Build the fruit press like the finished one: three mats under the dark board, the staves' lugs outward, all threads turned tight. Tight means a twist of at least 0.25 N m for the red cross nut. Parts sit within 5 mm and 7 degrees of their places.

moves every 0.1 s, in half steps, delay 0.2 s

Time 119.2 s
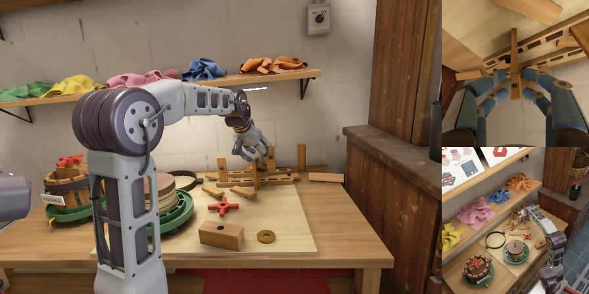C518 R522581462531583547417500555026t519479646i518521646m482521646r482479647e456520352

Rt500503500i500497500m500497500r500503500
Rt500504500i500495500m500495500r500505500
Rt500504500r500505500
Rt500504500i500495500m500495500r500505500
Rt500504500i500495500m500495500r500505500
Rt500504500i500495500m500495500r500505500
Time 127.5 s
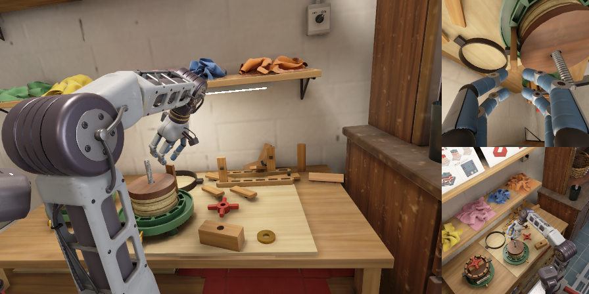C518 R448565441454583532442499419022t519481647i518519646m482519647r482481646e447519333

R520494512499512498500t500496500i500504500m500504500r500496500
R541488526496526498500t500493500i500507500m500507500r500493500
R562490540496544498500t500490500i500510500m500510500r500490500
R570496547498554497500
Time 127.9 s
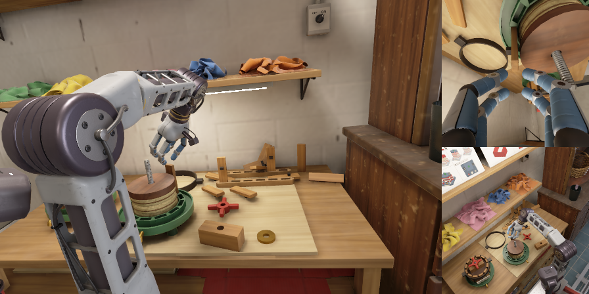C518 R450565443457583534438499422025t519479647i518521646m482520647r482480646e447519334

R577510554503560498500
R579524555506560498500
R580536557510558500500
R580540557514556502500
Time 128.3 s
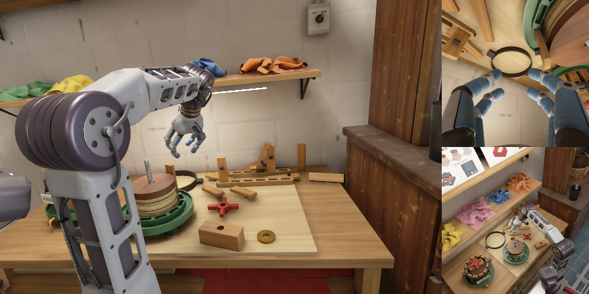C518 R465565453473584547413500450042t519471647i518529646m482529647r482471646e448519337

R579536555517556502500
R573530552517554502500
R560526542515546503500
R543524530512534503500
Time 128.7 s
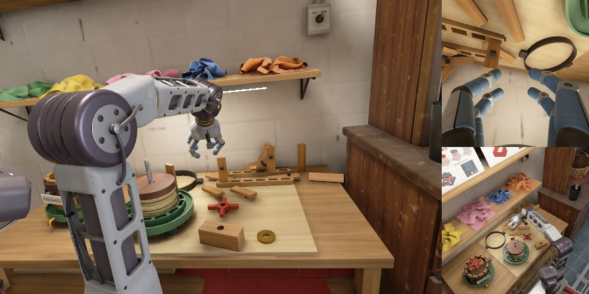C518 R482572465493579561401501487043t519471647i518529646m482529647r482471646e450519341

R524512514508518501500
R508506507
hold
hold
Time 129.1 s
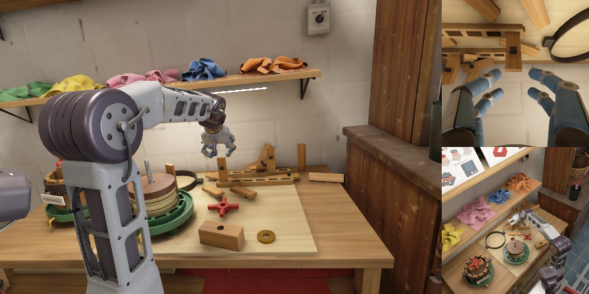C518 R490575471504574567400499507043t519471647i518529646m482529647r482471646e451519343

R501512507497506500500
R501522514497510500500
R500528520
R501522517
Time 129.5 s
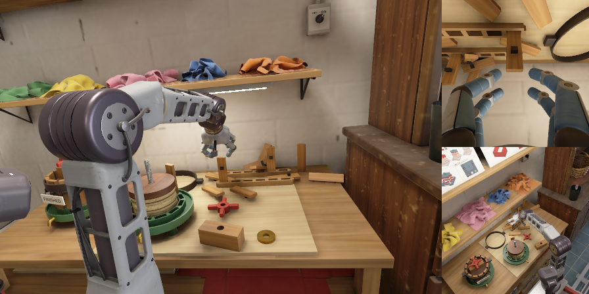C518 R490577472506575566400499510043t519471647i518529646m482529647r482471646e451519345

R501514512
hold
hold
hold
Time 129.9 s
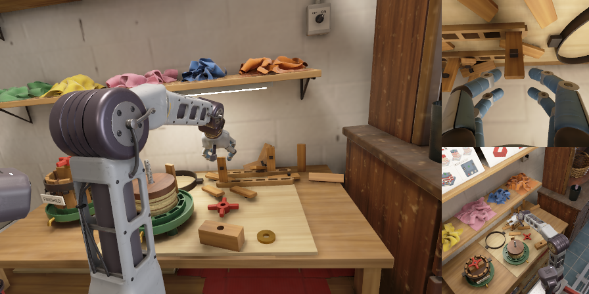C518 R490581475507575566401500512043t519471647i518529646m482529647r482471646e452519347

Rt500504500i500497500m500496500r500503500
Rt500507500i500494500m500493500r500507500
Rt500510500i500490500m500490500r500510500
Rt500511500i500489500m500488500r500511500
Rt500505500i500489500m500494500r500506500
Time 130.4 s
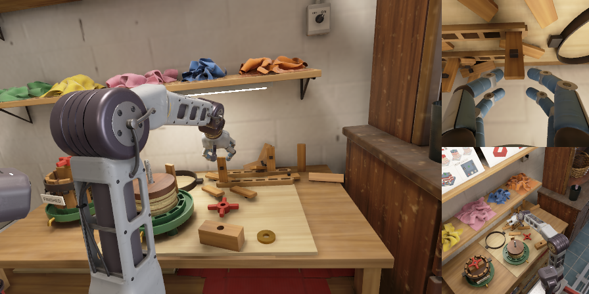C518 R490581475507575566401500512031t519477647i518524646m482523647r482477646e452519347

Rt500499499i500501499m500494499r500505500
Rt500505498i500494498m500496499r500503499
Rt500513496i500486495m500488495r500511496
Rt500519494i500477492m500481492r500518492
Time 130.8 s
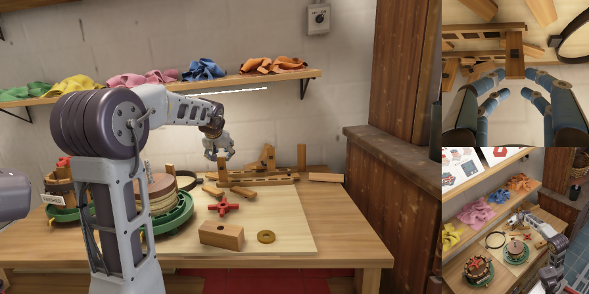C518 R490581475507575566401500512029t519478647i518523647m482515646r482484646e452519347

Rt500519493i500474490m500481491r500519491
Ri500473489r500513494
Rm500490495r500511495
R500490500
R500472500
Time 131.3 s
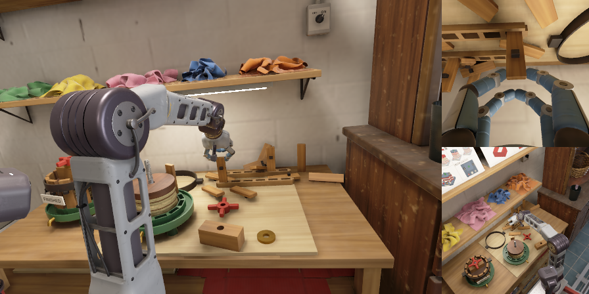C518 R490581475507575566401500512026t519481647i518523647m482505642r482494642e452519347

R499454498
R497444492
R492448471500498500500
R484460437500494500500
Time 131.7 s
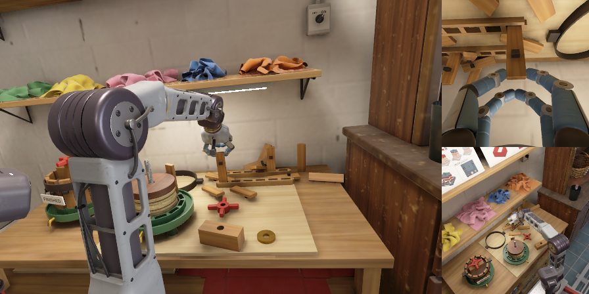C518 R490573474507575566401500512026t519481647i518523647m482505642r482494642e451519346

R477476409500490500500
R472490395500490500500
R470500394500490500500
R469502392500490500500
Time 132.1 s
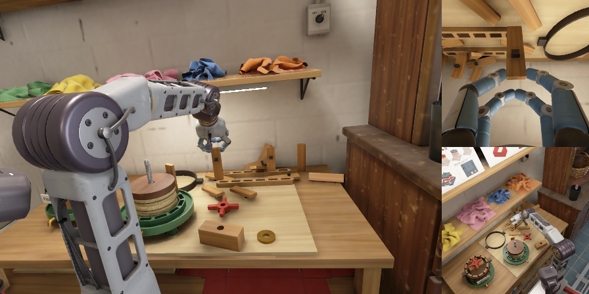C518 R486567458504574567400500506026t519481647i518523647m482505642r482494642e445519331

R471504391498488501500
R471502391498488501500
R472512400499490498500
R475528410499492498500
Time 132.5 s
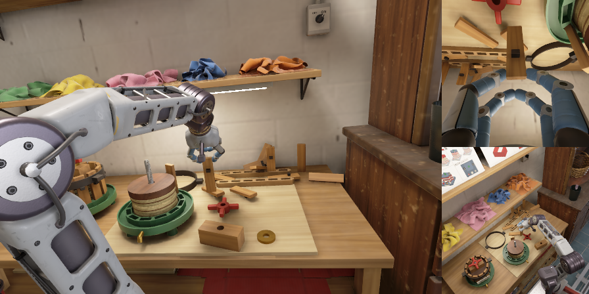C518 R479568436498574567400499498026t519481647i518523647m482505642r482494642e434523313

R484544434500494500500
R491552466
R497548490
R499536498
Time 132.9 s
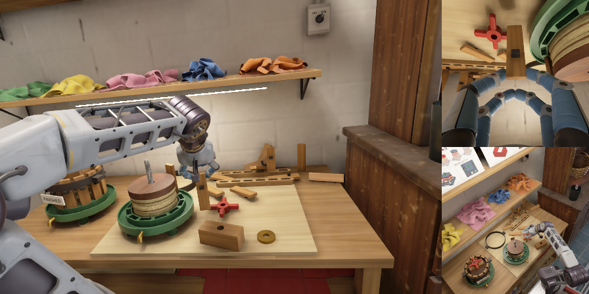C518 R476576422496574568400500494026t519481647i518523647m482505642r482494642e423528304

R500520500
hold
hold
hold
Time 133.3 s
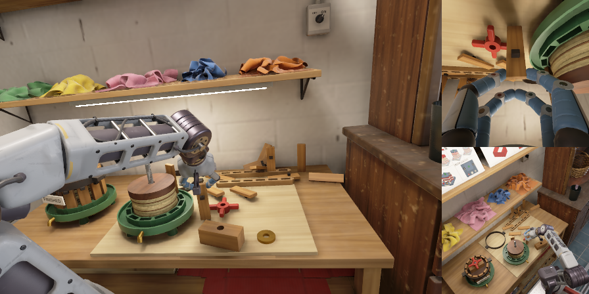C518 R475581422496574567400500494026t519481647i518523647m482505642r482494642e424528304

R500502500
hold
R500502500
hold
hold
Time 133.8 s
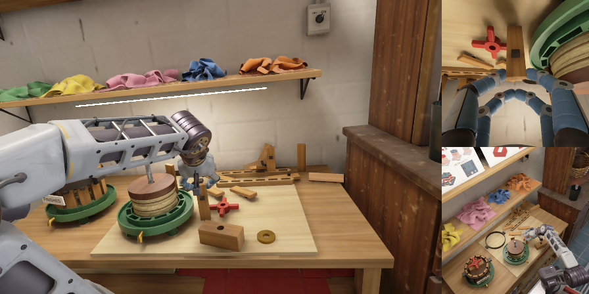C518 R475581422496574567400500494028t519480647i518524647m482506643r482493643e424528304

Rt500509497i500486496m500495498r500506498
Rt500501500i500499500m500499500r500501500
Rt500499500i500501500m500501500r500499500
hold
Rt500499500i500501500m500501500r500499500
Rm500501500
Rt500495499i500504499m500505500r500495500
Rt500491499i500507499m500516502r500485502
Ri500508500m500519503r500483503
Rt500496500i500504500m500516503r500485503
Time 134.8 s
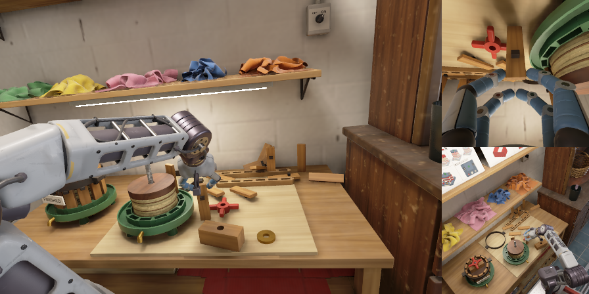C518 R475581422496574567400500494038t519474646i518528646m482512643r482487644e424528304

Ri500501500m500510502
Rt500501500i500498500r500495501
R500500503493500501500
R498500504482500499500i500497500
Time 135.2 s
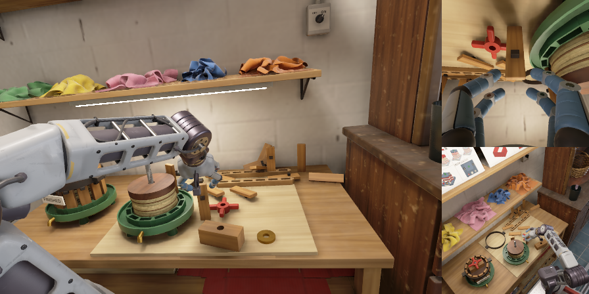C518 R475581422496574567400500494046t519470646i518532646m482528646r482473646e424528304

R496500508468502497500i500498500m500501500
R496500511458502498500
R498502514452502497500
R500504513450500498500
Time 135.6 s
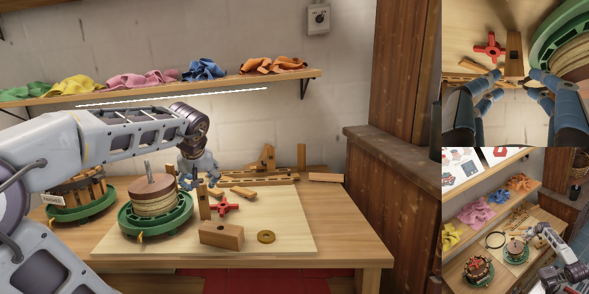C518 R475582423497586551400500495043t519471646i518529646m482529646r482471647e432525308

R499504511450500498500
R499506511450500498500
R500506510455500497500
R501508507463500498500
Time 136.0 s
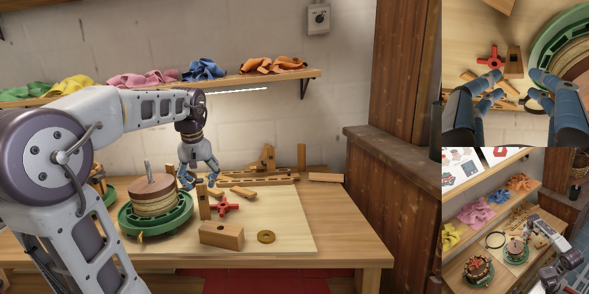C518 R475582424499598519400500496043t519471646i518529646m482529646r482471647e444520324

R499504506474500500500
R500502503
hold
hold
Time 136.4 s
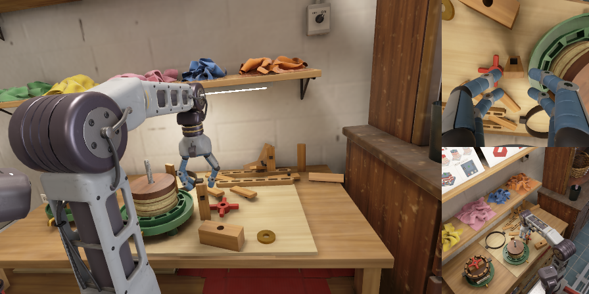C518 R475583425500600499400500496043t519471646i518529646m482529646r482471647e448519335

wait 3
R500500497500502500500
R502500496500504500500
hold
R502500499
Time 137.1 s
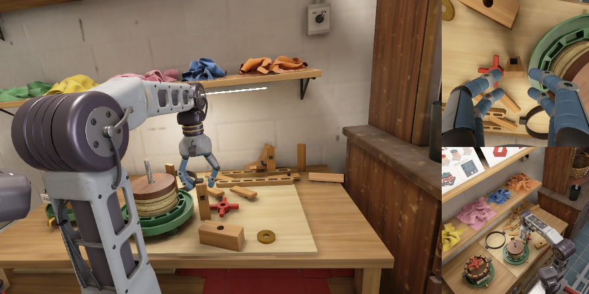C518 R475583424500600500400500496043t519471646i518529646m482529646r482471647e448519335

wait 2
Rt500501500i500498500m500499500r500502500
Rt500505500i500495500m500495500r500506500
Rt500508500i500492500m500492500r500509500
Rt500510500i500490500m500489500r500511500
Rt500511500i500489500m500489500r500507500
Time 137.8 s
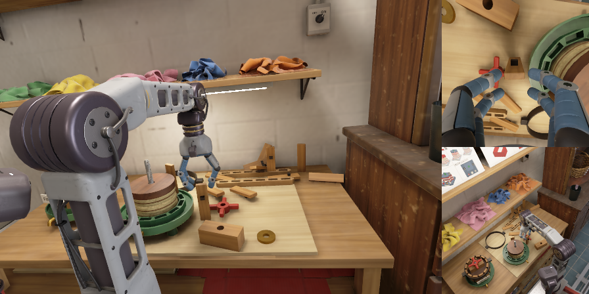C518 R475583424500600500400500497037t519474646i518526646m482527646r482474647e448519335

Rt500499500i500501500m500495500r500506500
R500500500i500501499m500495500r500504500
Rt500507497i500488496m500494497r500508497
Rt500515495i500479493m500485494r500515493
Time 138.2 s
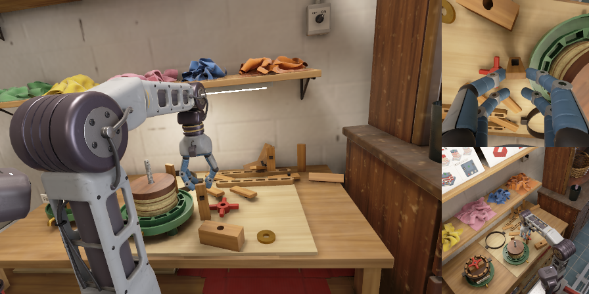C518 R475583424500600500400500497030t519478647i518524648m482516646r482484647e448519335

Rt500520493i500473490m500480490r500521490
Rm500485493r500515492
Rr500511495
R500496500
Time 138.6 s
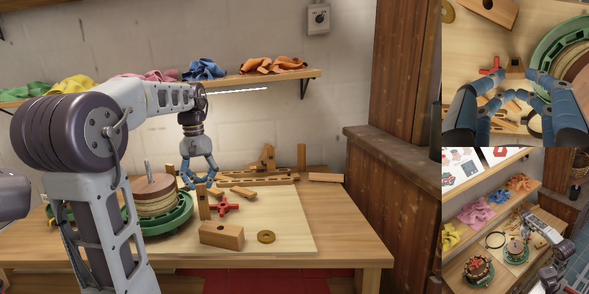C518 R475583424500600500400500497026t519479646i518521646m482506642r482495642e448519335

R500480500
R500462500500502500500
R498456507502516499500
R495458514503534495500
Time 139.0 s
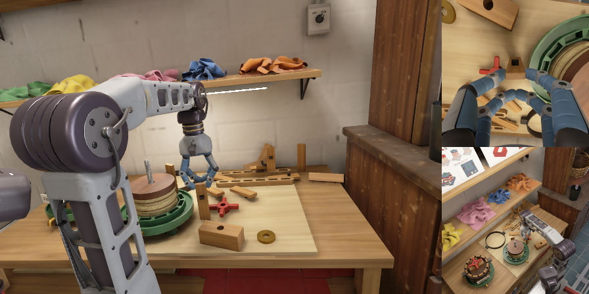C518 R475581424500600500400500497026t519480646i518522647m482506642r482495642e448519335

R490460523505558491500
R487462528510578487500
R483466531513588487500
R483468531515590491500
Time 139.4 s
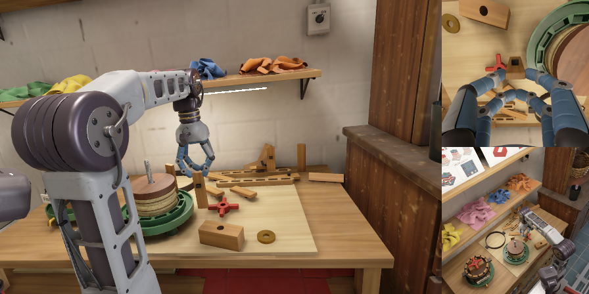C518 R474572427505600502404504527026t519480646i518522647m482506642r482495642e448519336

R482472532518590494500
R480476533522592496500
R476480531524592499500
R475484530525590503500
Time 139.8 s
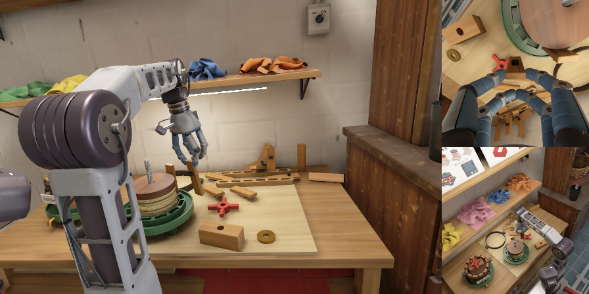C518 R471566434515599507439504579026t519480646i518522647m482506642r482495642e449519338

R471488528525590506500
R468494527525590509500
R463498524525592513500
R459502522525592516500
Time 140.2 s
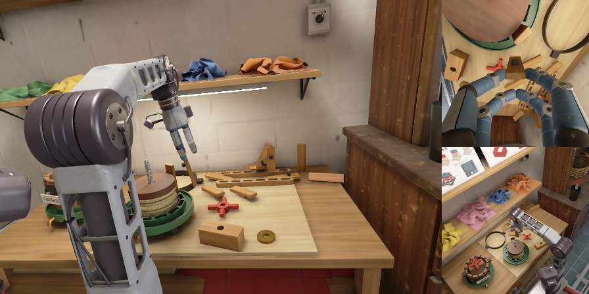C518 R466563440520597513498487599026t519480646i518522647m482506642r482495642e449519340

R455506520522590518500
R451510518517590522500
R447510513514592525500
R445508510511592524500
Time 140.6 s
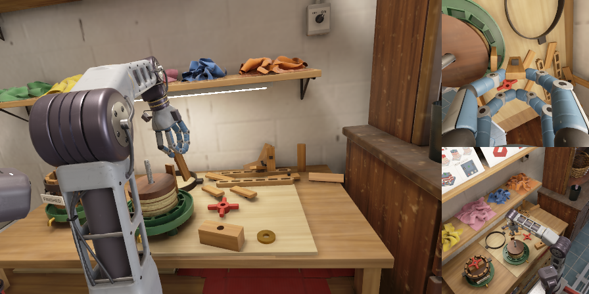C518 R457563445519597517558475577026t519480646i518522647m482506642r482495642e449519343

R443508509507590525500
R444510506503588523500
R450508498499576518500
R459506489495560514500
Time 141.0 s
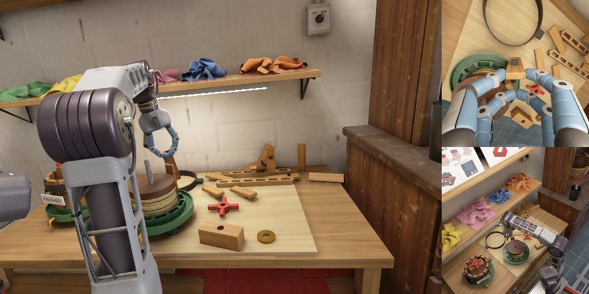C518 R446565447512598513596485525026t519480646i518522647m482506642r482495642e448519347

R476504476487536510500
R489502466481514505500
R498500474484502502500
hold
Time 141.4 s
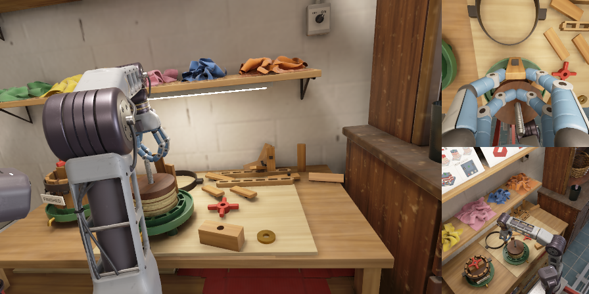C518 R438567443507600504599494489026t519480646i518522647m482506642r482495642e447519349

hold
hold
hold
R502506496
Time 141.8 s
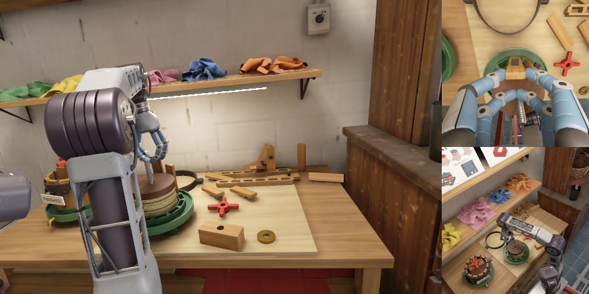C518 R438566441506600499599494490026t519480646i518522647m482506642r482495642e447519350

R502510493502502499500
R502508493
hold
R500502500
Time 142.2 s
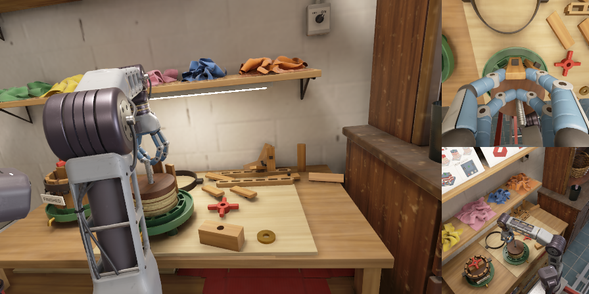C518 R439568440507600500599493489026t519480646i518522647m482506642r482495642e448519348

R500504500
R500506500
R502508499
R502512499
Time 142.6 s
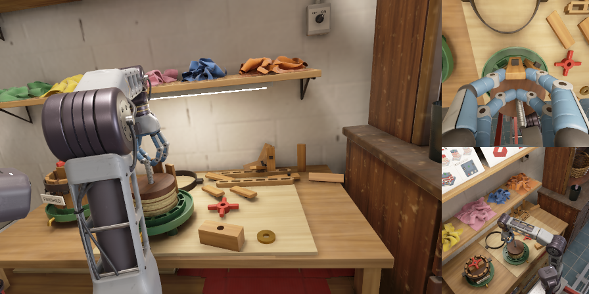C518 R439569440507600500599493489026t519480646i518522647m482506642r482495642e448519348

R502514499
R500516500
R500516500
R501512502
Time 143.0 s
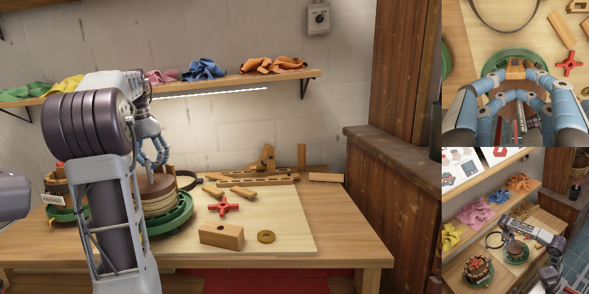C518 R439571439507600500599493489026t519480646i518522647m482506642r482495642e448519348

hold
hold
hold
Rt500509497i500487496m500495498r500505498
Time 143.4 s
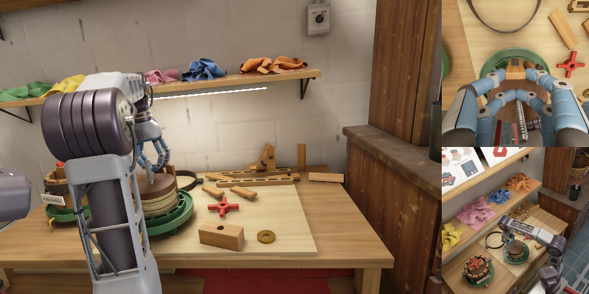C518 R439573440507600500599493489027t519479647i518522647m482506642r482495642e448519348

Rt500499500i500499500m500499500r500501500
Ri500501500m500501500r500499500
hold
Rt500500499i500501500m500501500r500499500
Rt500499500m500501500r500499500
Rt500495499i500504499m500505500r500495500
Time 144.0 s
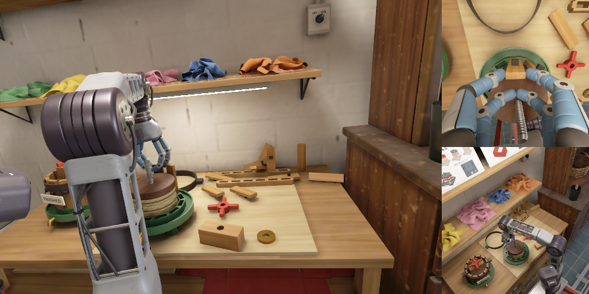C518 R439573440507600500599493489031t519477646i518524647m482508643r482493643e448519348

Rt500492500i500509499m500515502r500485502
Rm500517503r500481503
Rt500497500i500505500m500515503r500484503
Rt500501500m500509502r500490502
Rt500501500m500505501r500495501
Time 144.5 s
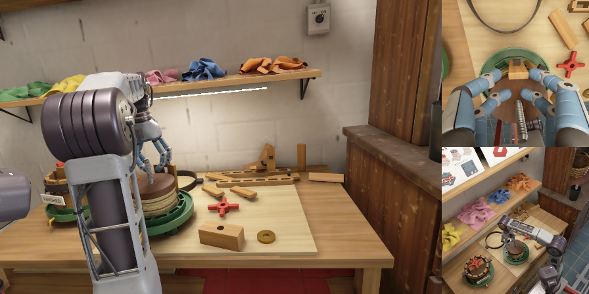C518 R439573440507600500599493489046t519470646i518531646m482522645r482479645e448519348

R499488498
R497464500
R504452499504512502500i500499500r500499500
R517462499513532507500
